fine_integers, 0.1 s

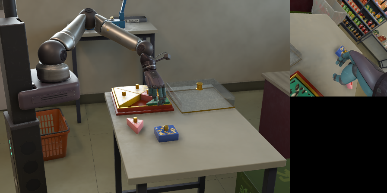R 464 -181 95, -1 1 -100, -6 -100 -1, 32, tips 15 23 124, 24 70 125, 6 70 125, -10 40 66, -21 39 60. Base. Camera -332 -1574 792, 43 82 -39, 88 -47 0
46450,-18117,9462,-31297,985,186,3185,1467,2332,12404,2359,7011,12529,618,7023,12507,-973,4044,6586,-2090,3923,5963,0,0,0

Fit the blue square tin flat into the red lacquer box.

44641,-23979,8370,-31203,2902,128,3189,1482,2375,12402,2380,6999,12530,621,7038,12501,-977,4047,6590,-2120,3917,5893,-6,10,0
